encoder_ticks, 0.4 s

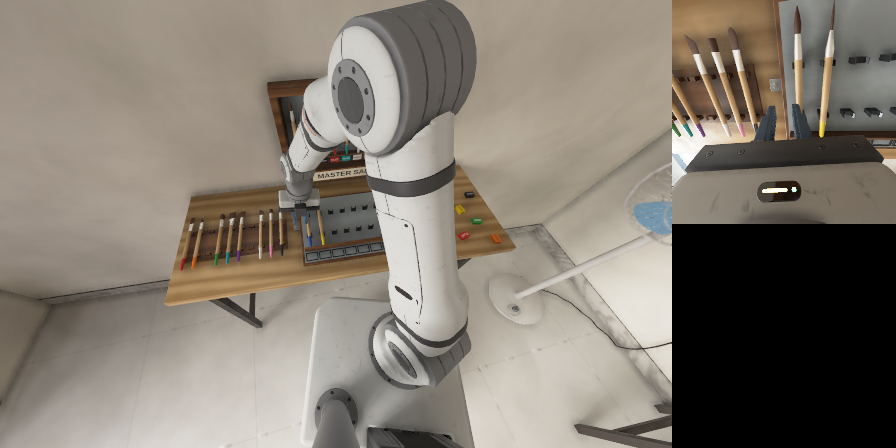R joints -39 23 121 9 34 18, 396 301 64, -3 10 -99, 24 -97 -10, 22. Torso joints 448. Base. Camera -6 155 655, 55 4 -83, 8 -100 0
1601,2308,3421,2156,2439,2248,22,448,0,0,2048

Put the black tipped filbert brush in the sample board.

1486,2375,3340,2053,2476,2447,22,448,0,0,2048
